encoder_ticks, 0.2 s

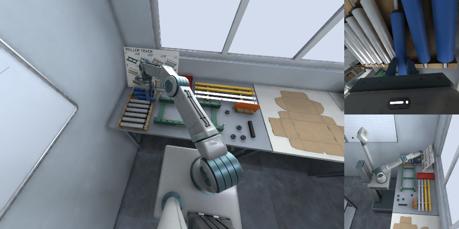R joints -28 77 29 39 -15 91 -31, 531 412 45, -44 -7 -89, 87 -27 -41, 27. Torso joints 554. Base. Camera -9 160 731, 52 7 -85, 14 -99 0
1730,2922,2380,2490,1882,3079,1691,27,554,0,0,2048

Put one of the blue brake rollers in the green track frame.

1731,2916,2380,2494,1883,3081,1693,0,554,0,0,2048
